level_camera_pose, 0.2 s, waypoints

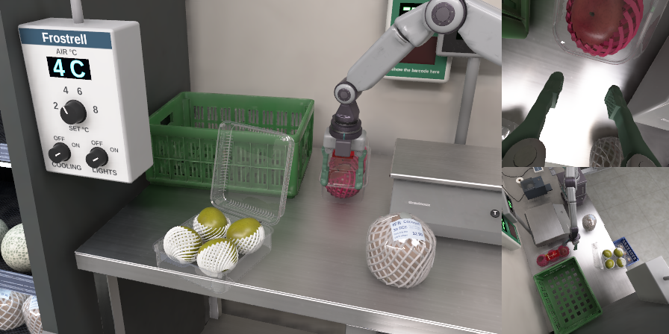R 200 510 1035, 2 99 11, 97 1 -25, 60. Camera 598, 0 42 91, 100 1 0
R550627509502599511597501475060

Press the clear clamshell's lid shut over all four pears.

R548617507499599512595504469053
